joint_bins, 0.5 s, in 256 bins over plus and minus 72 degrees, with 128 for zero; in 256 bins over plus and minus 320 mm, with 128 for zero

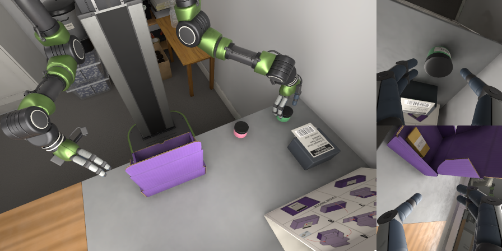R joints 15 -15 116 9 -96 -57, 448 -208 184, 56 53 -64, 47 44 77, 68, tips 0 -43 145, 12 42 147, -12 42 146. L joints 38 3 81 -36 -58 -98, 428 546 60, 25 5 -97, -23 97 0, 84, tips 0 51 145, 12 -50 147, -12 -50 147. Torso joints 725. Base. Camera 780 5 753, -54 15 -83, 38 92 -8

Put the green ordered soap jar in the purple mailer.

128 128 128 128 128 128 139 128 128 128 128 128 128 128 128 128 127 130 122 125 129 130 170 128 128 128 128 128 128 128 128 128 128 128 128 128
